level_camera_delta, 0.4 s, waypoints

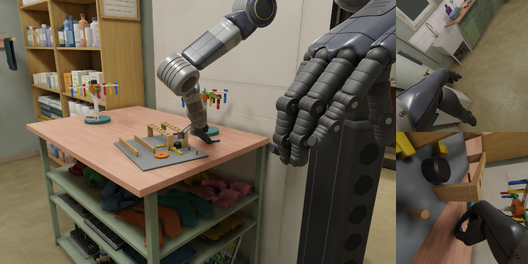R 41 400 1220, 55 76 33, -51 0 86, 9, tips 15 30 124, 15 62 125, 7 44 69, -10 41 61, -22 40 55. L 135 86 267, 0 100 0, 96 0 27, 96, tips 15 12 123, 21 -106 124, 4 -106 125, -13 -107 122, -28 -104 102. Base. Camera 1215, 0 28 96, 100 0 0

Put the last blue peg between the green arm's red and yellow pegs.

R500466501500501500491t501505499i501497499m500500500r500500500l500500500 L500500500500500500500 B500500500
